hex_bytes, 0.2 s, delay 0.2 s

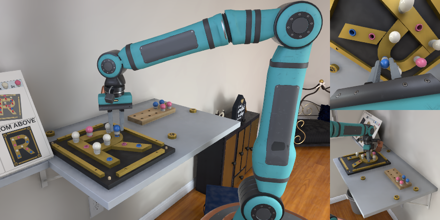R -168 374 870, 0 100 0, -97 0 -22, 24. Camera 437, 0 33 94, 100 -1 0

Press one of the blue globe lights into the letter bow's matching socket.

8068047B1800800800FFF
